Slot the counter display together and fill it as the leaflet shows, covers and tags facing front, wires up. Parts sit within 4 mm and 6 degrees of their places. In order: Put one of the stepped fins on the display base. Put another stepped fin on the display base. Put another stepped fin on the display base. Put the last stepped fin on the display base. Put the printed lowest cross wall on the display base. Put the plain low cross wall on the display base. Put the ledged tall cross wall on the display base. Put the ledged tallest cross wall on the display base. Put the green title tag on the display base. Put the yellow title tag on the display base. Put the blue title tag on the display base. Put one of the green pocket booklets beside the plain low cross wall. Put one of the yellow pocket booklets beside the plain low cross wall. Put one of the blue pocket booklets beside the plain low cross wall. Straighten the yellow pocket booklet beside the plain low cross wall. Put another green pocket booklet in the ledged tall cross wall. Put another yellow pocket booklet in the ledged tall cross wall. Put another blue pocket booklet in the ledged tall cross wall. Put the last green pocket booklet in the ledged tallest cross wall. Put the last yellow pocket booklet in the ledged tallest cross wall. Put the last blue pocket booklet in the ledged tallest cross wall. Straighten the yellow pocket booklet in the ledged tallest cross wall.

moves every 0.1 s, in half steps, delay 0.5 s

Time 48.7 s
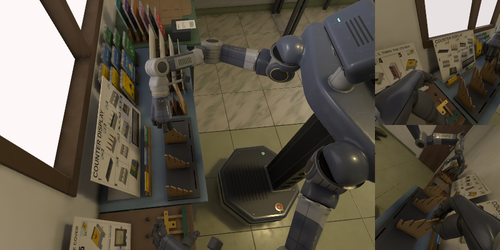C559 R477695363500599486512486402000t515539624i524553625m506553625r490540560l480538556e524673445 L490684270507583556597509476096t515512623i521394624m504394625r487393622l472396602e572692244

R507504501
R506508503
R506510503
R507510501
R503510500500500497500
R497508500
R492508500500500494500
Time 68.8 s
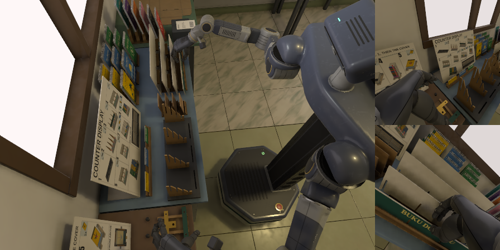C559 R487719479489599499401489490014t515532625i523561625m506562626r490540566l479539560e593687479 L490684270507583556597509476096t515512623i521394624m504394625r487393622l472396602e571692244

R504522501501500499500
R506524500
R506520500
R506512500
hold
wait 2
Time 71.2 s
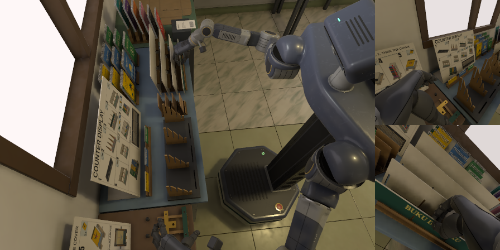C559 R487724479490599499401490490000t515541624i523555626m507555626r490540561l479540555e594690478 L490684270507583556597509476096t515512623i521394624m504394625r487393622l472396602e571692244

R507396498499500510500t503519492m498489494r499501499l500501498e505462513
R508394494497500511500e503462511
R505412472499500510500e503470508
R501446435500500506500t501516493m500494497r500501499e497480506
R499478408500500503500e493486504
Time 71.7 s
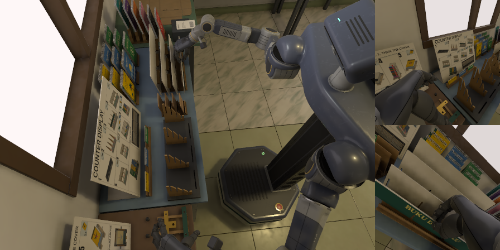C559 R489717479492600499401492490000t515541624i523554626m507554625r490541557l478541552e594685480 L490684270507583556597509476096t515512623i521394624m504394625r487393622l472396602e571692244

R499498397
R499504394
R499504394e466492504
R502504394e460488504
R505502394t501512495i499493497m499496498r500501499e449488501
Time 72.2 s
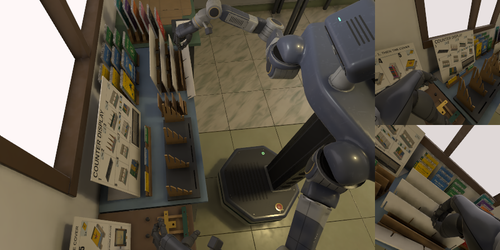C559 R489694472483599499402483491000t516545622i523552625m506549623r490542556l478542551e595676482 L490684270507583556597509476096t515512623i521394624m504394625r487393622l472396602e571692244

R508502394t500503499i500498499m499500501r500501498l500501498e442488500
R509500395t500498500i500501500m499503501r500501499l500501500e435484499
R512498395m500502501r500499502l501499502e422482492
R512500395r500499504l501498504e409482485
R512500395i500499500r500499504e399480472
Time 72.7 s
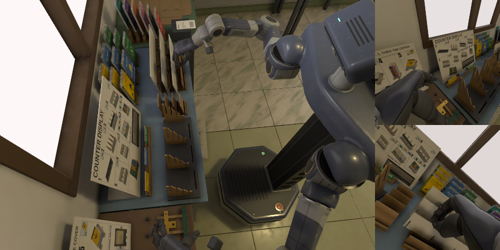C559 R489694444483598499402483491000t516545622i523552625m507550623r490543556l478542550e588674483 L490684270507583556597509476096t515512623i521394624m504394625r487393622l472396602e571692244

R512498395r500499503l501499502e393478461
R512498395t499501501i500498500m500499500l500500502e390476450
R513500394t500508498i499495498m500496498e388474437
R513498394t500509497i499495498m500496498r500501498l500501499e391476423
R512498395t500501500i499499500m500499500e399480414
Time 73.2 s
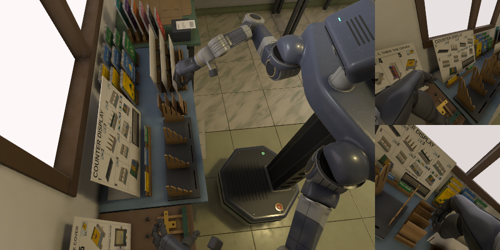C559 R491695415483598499402483491000t516543623i524554625m506552624r490542557l478541552e569670481 L490684270507583556597509476096t515512623i521394624m504394625r487393622l472396602e571692244

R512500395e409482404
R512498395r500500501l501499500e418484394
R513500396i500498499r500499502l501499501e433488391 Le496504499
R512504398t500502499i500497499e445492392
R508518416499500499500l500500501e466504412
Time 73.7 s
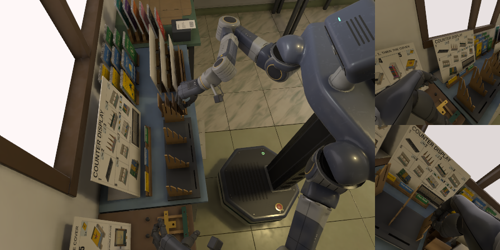C559 R494694385483598499402483491000t516544623i524552625m506551624r490542559l478541554e539663466 L490684270507583556597509476096t515512623i521394624m504394625r487393622l472396602e572692245

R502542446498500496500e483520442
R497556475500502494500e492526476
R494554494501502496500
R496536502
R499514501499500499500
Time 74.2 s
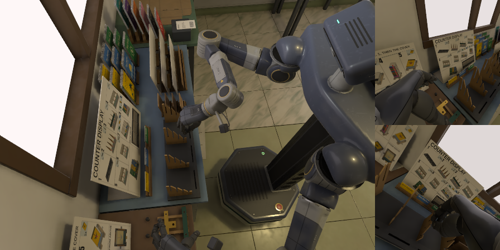C559 R496695357483598499402483491000t516543624i524553625m506551625r490541560l479540554e518659437 L490684270507583556597509476096t515512623i521394624m504394625r487393622l472396602e571692244

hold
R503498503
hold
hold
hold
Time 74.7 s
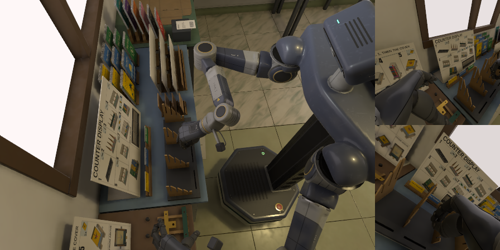C559 R496707349486599500401486492000t516543623i524552625m506551625r490541560l479540554e516664429 L490684270507583556597509476096t515512623i521394624m504394625r487393622l472396602e571692244

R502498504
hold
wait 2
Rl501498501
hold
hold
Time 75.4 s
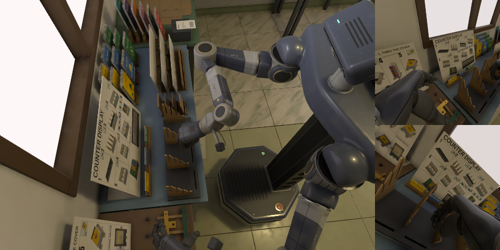C559 R496707349487599499401487492000t516543623i524552625m506551625r490541560l479540554e516665429 L490684270507583556597509476096t515512623i521394624m504394625r487393622l472396602e571692244

Rl501499501
hold
Rl501499501
Rl501499502
hold
Rl501499502
Rl501499501
Rl501499501
Rl501499501
R504496504t499493501i500505500m500506500r500499503l499501501 L504498504
R519482507t499488501i500506499m500511500 L521494512492496500500
R534466513i501507500l500501500 L541490520483490500500
R539462543t500494500i500507500r500500502l500502500 L559486528476486499500
R530466576r500500502e523486569 L570482534472482498500e538494486
R520476594r500500502e537488591 L573482537470482496500e535486484
R515482594r500500502l500501501e547496595 L569484535472484498500e528480482
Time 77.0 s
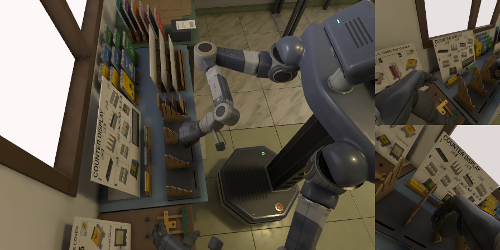C559 R496707349487599499401487492000t515540624i524554625m506554625r490541562l479536559e516665429 L491684270507583555597508476096t515512623i521394624m504394625r487393622l472396602e571692244

R512488575 L556488528477486498500
R507492551 L540490519483490498500e512472484
R503496525 L521494509e508478489
hold
hold
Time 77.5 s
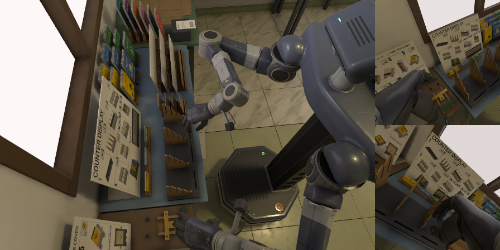C559 R504698366487599499401487492015t515532624i524562625m506562625r490540565l479538559e521661442 L507681277501594534599503490096t515512623i521394624m504394625r487393622l472396602e581693241

hold
hold
R503498503
hold
L501498501
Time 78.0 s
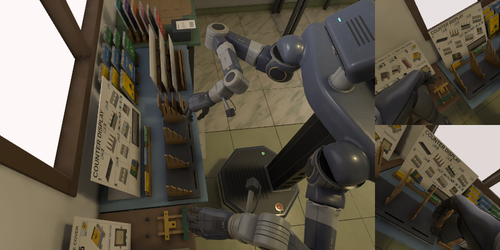C559 R505697375487599499401487492016t515532624i524562625m506562625r490540566l479539560e529662455 L514679280500597524600501496096t515512623i521394624m504394625r487393622l472396602e584688238

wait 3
Li501500500r500508501l500501501
Li502500500m501500500r500538496l502520507
Li502500500m502500500r502563471l505552498
Lr502552450l507562471
Lr502525452l505540452
Lr501504474
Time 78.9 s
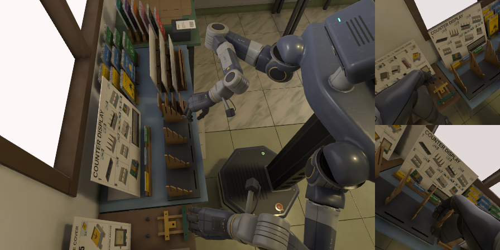C559 R505697375487599499401487492016t515532624i524562625m506562625r490540566l479539560e529662455 L514679281500597525600501495096t515512623i521394624m504394625r487393622l472396602e584688238

Ll500499483
Ll501500498
Lr500500499l501500498 B500499497
B498495490
L503498503 B496489479
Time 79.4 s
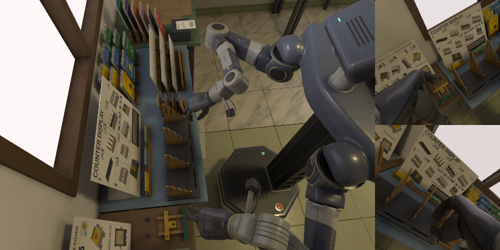C559 R505697375487599499401487492016t515532624i524562625m506562625r490540566l479539560e529662455 L514679281500597525600501495096t515512623i523394624m506394625r490460575l479462577e584688238

L504496507497500500500 B495483467
B493479457
B491474448
B490470440
B489467433
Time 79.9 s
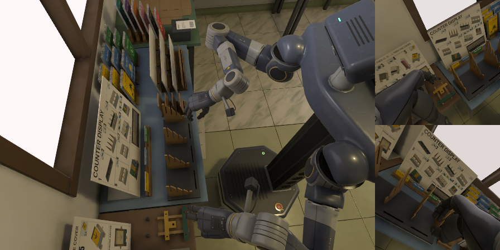C559 R505697377487599500401487493016t515532624i524562625m506562625r490540566l479539560e530662457 L513680282500597525600501494096t515512623i523394624m506394625r490460566l479462560e583688239

B487465428
B486464425
B486463423
B486462422
B487463424
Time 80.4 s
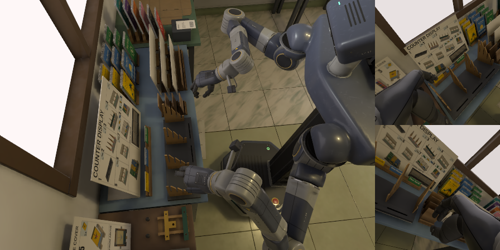C559 R513697409487599502401487511016t515532624i524562625m506562625r490540566l479539560e552662483 L505679314505597523597501477096t515512623i523394624m506394625r490460566l479461560e566687259

B488465428
R501500499 B488468434
B489471440
B491474448
B493479457
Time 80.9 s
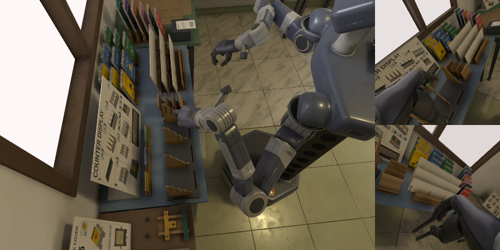C559 R538697456488599505408487538016t515532624i524562625m506562625r490540566l479539560e596662516 L503679367511597521587501450096t515512623i523394624m506394625r490460566l479461560e546687297

B495484467
B497489478
B499495490
hold
hold
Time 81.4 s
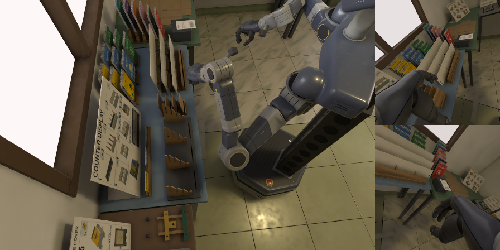C559 R569697489489599508420487559016t515532624i524562625m506562625r490540566l479539560e639662533 L514679412516597517572501431096t515512623i523394624m506394625r490460566l479461560e538687333

hold
hold
hold
R500504494502496504500 L520520508499494501500t500495501i500509501m500506500
R494508489503492508500 L537544519496488502500t500488501i500515501m500512500
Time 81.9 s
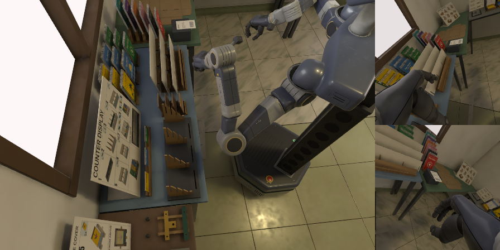C559 R579697497490599508425487565016t515532624i524562625m506562625r490540566l479539560e653662536 L519679424517597516567501426096t515512623i523394624m506394625r490460566l479461560e537687344

R493512485505488513500 L553564526496484502500t500488501i501514500m500512500
R490516482505484515500 L563576533496482502500t500487500i501510500m500512500
R490518479506482517500 L563584535494480503500t500495500m500505500e519544518
R488518478507482518500 L557588536494480503500t500494500m500505500e519542521
R487520476506482517500 L545594534494478503500i500502500m500501500e522546524
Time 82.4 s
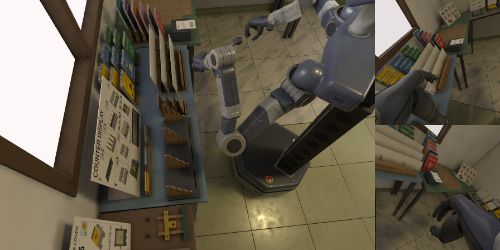C559 R579697496489599509424486564016t515532624i524562625m506562625r490540566l479539560e653663536 L520681424517597516568501427096t515511623i523397625m506395625r490460566l479461560e538689344

R487520476506482517500 L532598533494478503500t500492500i499504500m500503500r500499498l500499498e525546526
R488518478506482520500 L515600534494478503500t500498500i500501500m500501500r500499500l500499500e529544522
R488520478506480520500 L501602531493478504500t500501500i500498500m500502500e532540519
R488520478506480517500 L489604529493478504500r500500501l500500501e530534518
R488520478506482517500 L482604527494478503500e526530519
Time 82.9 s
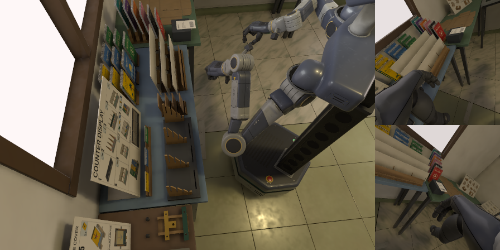C559 R575702491474596512419472551016t515532624i524563625m506562625r490540566l479539560e656668536 L535703433512598514580499440068t515495624i524414626m506410625r490460566l479461560e543700348

R485520478506482520500 L479604527494478503500e522528524
R485520478506482520500 L479604527494478503500e519526529
R488518478506482517500 L479604527493478504500e518526536
R488518478506480517500 L478604526493476504500e516526541
R487520479506480517500 L478604526494476503500e515524545
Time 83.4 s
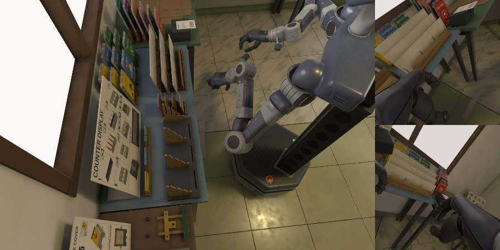C559 R570707485457589511417456534016t515532624i524563625m506562625r490540566l479539560e661675535 L537731442507599510591498458063t515492624i524414626m506413625r490459566l479461560e551712354

R487520479506482517500 L478604526494478503500e512520551
R487518479506484517500 L479602527494478503500e508514558
R488516480505484515500 L479598527496478504500e503508561
R491512486503488511500 L481578520497482503500
R496508490503492508500 L486554514499488501500
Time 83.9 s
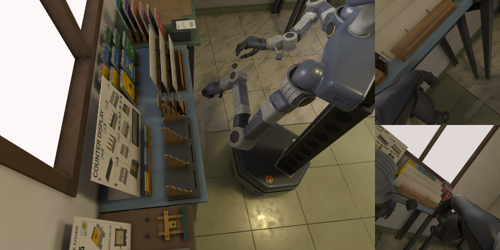C559 R565712479441580507421440516016t515532624i524563625m506562625r490540566l479539560e667683532 L532760450503600505598498478064t515493624i524414625m506414625r490460566l479461560e556719363

R498504493 L493526507499492501500
R500500497500498503500 L497506500
hold
hold
hold
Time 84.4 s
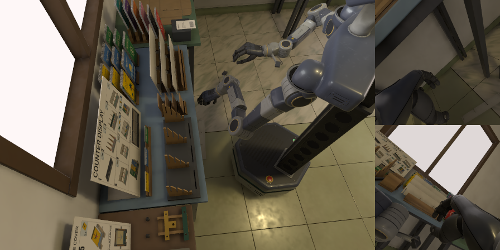C559 R561717474430571501429430502016t515532624i524563625m506562625r490540566l479539560e672691528 L526787457500600500600500497064t515493624i524414625m506414625r490460566l479461560e558723378

L500500500
R500500497
hold
hold
L501498499
hold
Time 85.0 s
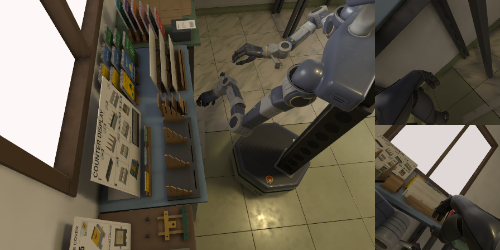C559 R561718473428569500431428500016t515532624i524563625m506562625r490540566l479539560e673693527 L525790458500600500600500501064t515493624i524414625m506414625r490460566l479461560e558723381

hold
R501500499 L501500499
R501504499e494502503 L501506499e499506499
R501512499e494510503 L501512499e497514500
R500520497e497520503 L499520499e499520499
R500526497e499528501 L499526499e499526499
R501534499e500534500 L501532499e500534500
R501540499e500540500 L501538499e500538500
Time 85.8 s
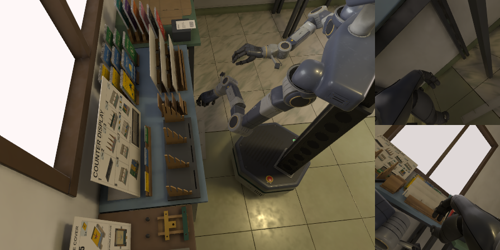C559 R561718473428569500431428500016t515532624i524563625m506562625r490540566l479539560e673693527 L525790458500600500600500501064t515493624i524414625m506414625r490460566l479461560e558723381

R501544499e501544499 L501544499e501540501
R501550499e504548496 L500550500e500542503
R501548499e503546497 L500548500e500542503
R501540499e500542500 L501540499e500540500
R501536499e499538501 L501536499e499540499
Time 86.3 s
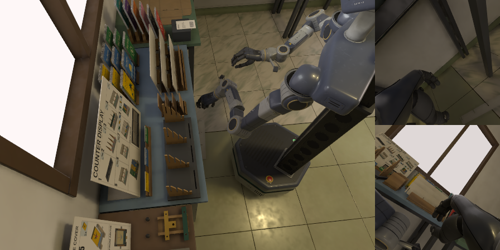C559 R561724473428569500431428500016t515532624i524563625m506562625r490540566l479539560e673699528 L525797458500600500600500501064t515493624i524414625m506414625r490460566l479461560e558729381

R501540499e500542500 L501540499e500542500
R501542499e500542500 L500542500e500542500
R501542499e500542500 L501542501e500542500
R501540499e499540501 L500538500e499542499
R501540499e499542501 L501540499e499542499
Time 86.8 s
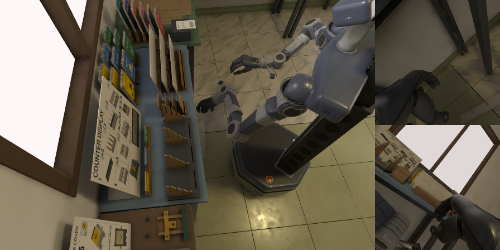C559 R561737473428569500431428500016t515532624i524563625m506562625r490540566l479539560e673712527 L525810458500600499600500501064t515493624i524414625m506414625r490460566l479461560e558741381

R500542500e500542500 L501542499e500542500
R500540500e500542500 L501540499e500540500
R501542499e500542500 L500542500e500540500
R501540499e499542501 L500540500e500540500
R501538499e499540501 L501538499e499540499
